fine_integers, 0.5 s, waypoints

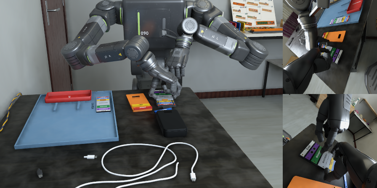R 469 53 762, 0 0 -100, -13 99 0, 38, tips 15 10 113, 15 83 114, 7 44 74, -10 40 66, -22 39 60. L 375 88 795, -10 5 -99, -88 46 11, 0, tips 33 -77 94, 29 -110 121, 6 -41 64, -10 -37 59, -22 -37 55. Base. Camera 1502 32 1161, -94 -6 -35, -6 100 -1
46914,5330,76203,-1991,31339,-21,3771,1482,1042,11282,1509,8265,11408,657,4362,7410,-965,4040,6613,-2166,3866,6002,37515,8819,79485,15993,-26350,-1467,0,3315,-7739,9447,2894,-11016,12122,563,-4053,6423,-976,-3716,5893,-2207,-3746,5465,0,0,0

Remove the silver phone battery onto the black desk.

46909,5321,75208,-1993,31365,-1,2074,1520,1723,11195,1541,7418,11230,657,4363,7152,-965,4041,6355,-2067,3966,5852,37521,8837,79470,15989,-26342,-1473,0,3327,-7762,9438,2896,-10942,12119,567,-4030,6471,-970,-3722,5947,-2164,-3750,5464,12,2,-2
